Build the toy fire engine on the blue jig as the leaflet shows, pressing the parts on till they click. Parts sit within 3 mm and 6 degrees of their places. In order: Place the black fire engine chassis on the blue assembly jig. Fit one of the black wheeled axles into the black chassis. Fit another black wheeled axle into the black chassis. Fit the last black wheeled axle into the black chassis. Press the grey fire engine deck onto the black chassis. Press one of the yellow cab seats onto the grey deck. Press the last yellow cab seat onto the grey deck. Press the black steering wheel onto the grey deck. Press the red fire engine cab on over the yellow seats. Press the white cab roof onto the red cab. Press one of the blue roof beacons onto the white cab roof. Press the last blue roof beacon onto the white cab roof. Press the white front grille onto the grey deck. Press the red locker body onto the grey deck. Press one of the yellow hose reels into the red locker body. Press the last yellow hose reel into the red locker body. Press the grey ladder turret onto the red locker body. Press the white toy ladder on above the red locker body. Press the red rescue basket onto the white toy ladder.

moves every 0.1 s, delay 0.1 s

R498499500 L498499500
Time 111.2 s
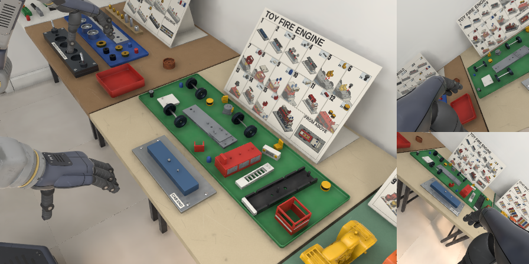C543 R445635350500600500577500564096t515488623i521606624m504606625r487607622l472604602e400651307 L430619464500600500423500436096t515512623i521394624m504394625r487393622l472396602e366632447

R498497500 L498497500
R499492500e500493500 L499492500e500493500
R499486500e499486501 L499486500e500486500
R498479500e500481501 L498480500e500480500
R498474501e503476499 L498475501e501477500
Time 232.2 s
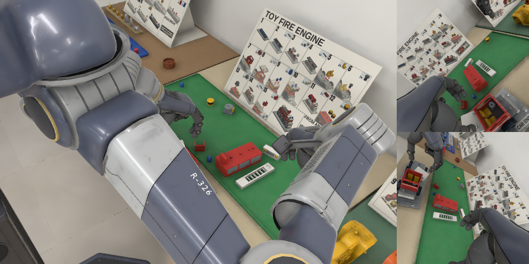C543 R550640370500600500487500599069t515505624i524589625m506589625r490540566l479539560e515582281 L490650407499600501409500459063t515492624i524414625m507414625r490460566l479461560e406640426

hold
L497505505501502503500
L495511510503504505500
L494515513504505507500
L494516513504505508500
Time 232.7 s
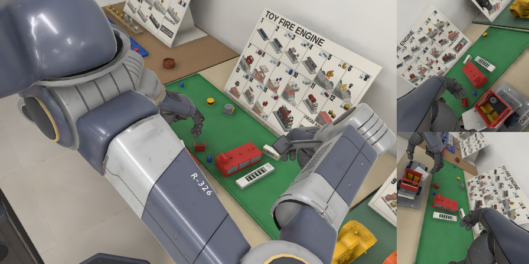C543 R550640370500600500487500599069t515505624i524589625m506589625r490540566l479539560e515582281 L488654411492600505407495463067t515494624i524412625m507412625r490460566l479461560e404640425

L495514511503504507500
L496510509503503505500
L497506505
hold
hold
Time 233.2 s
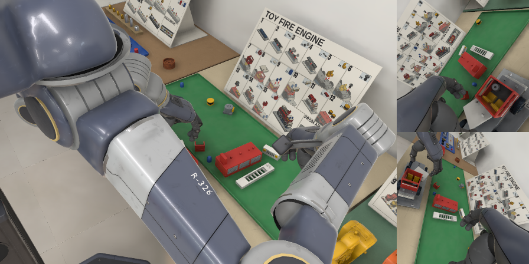C543 R550640370500600500487500599069t515505624i524589625m506589625r490540566l479539560e515582281 L487659415484598509406488467067t515494624i524412625m507412625r490460566l479461560e403640424

hold
L498507500
L498514500
L498517500
L498517500t500494500i500505500m500504500
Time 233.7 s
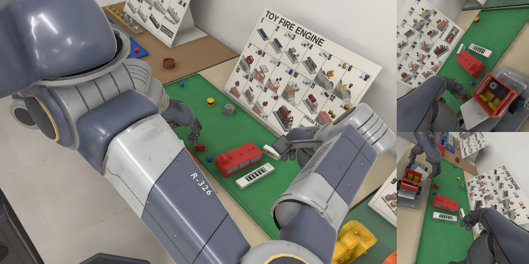C543 R550640370500600500487500599069t515505624i524589625m506589625r490540566l479539560e515582281 L486664414485598509406488467067t515494624i524412625m507412625r490460566l479461560e400640421

L499514501m500505500
L499510501
L499505500t500494500i500503500r500500499l500500499
Lt500499500i500501500r500501500
Lm500501500r500501500
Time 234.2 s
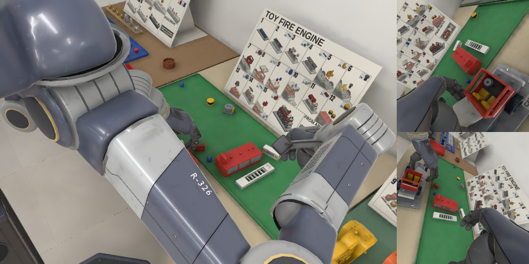C543 R550640370500600500487500599069t515505624i524589625m506589625r490540566l479539560e515582281 L487669415485598510406489467054t515487624i524418625m507417625r490460566l479461559e397639419

Lt500497500i500504500m500504500
Lt500496500i500505500m500505500r500499500l500500501
Lt500495500i500505500m500505500r500499500
Lt500497500i500501500m500501500
Lt501487499i499505500m500504499r500500498l500500498
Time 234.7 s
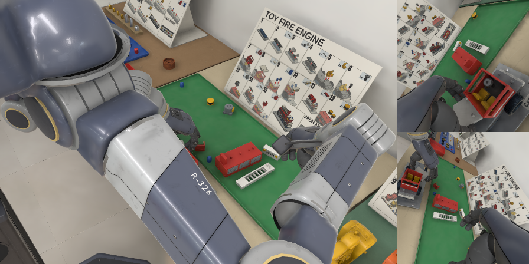C543 R550640370500600500487500599069t515505624i524589625m506589625r490540566l479539560e515582281 L487669414485598509406489467051t515487624i524421625m507420625r490460566l478461560e397639419

Lt501478496i499509499m499508498r500500497l501500497
Lt502476496i499511499m499510498
Lt501476495i499513498m499512497r500500497l501499497
Lr500500497
Ll500500498
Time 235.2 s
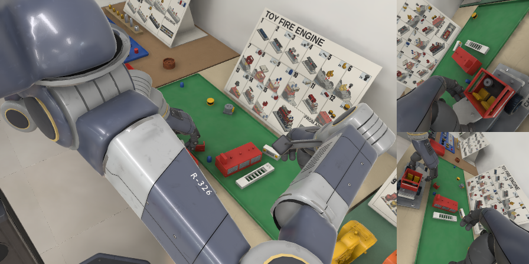C543 R550640370500600500487500599069t515505624i524589625m506589625r490540566l479539560e515582281 L487669414485598509406489467049t515484624i523421625m506420625r490460562l479460556e397639419

Li499513498r500500497l500500498
hold
L498496501r500499497l500499498
L497489503500499499500
L496479505499497497500r500499498l500499498
L495469504497492495500
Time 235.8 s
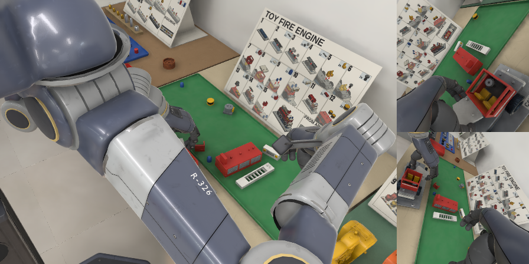C543 R550640370500600500487500599069t515505624i524589625m506589625r490540566l479539560e515582281 L486666415486599509407490466048t515484624i523421625m506420625r490459558l479459553e397639419

L497467497496489494500
L503476485496488493500r499499499l500499499
L507487474497489494500
L509495467498491495500
L509502469498494496500r500499499
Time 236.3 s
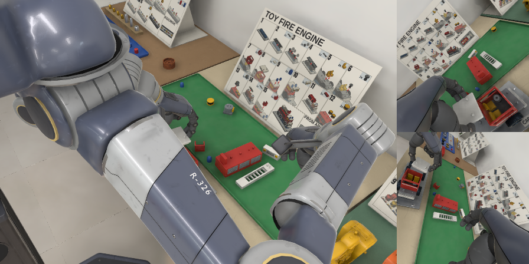C543 R550640370500600500487500599069t515505624i524589625m506589625r490540566l479539560e515582281 L488654409496600502413497450048t515484624i523421625m506420625r490458557l478458551e404640425

L506507479499496497500
L502507489
L499503496499499499500
hold
hold
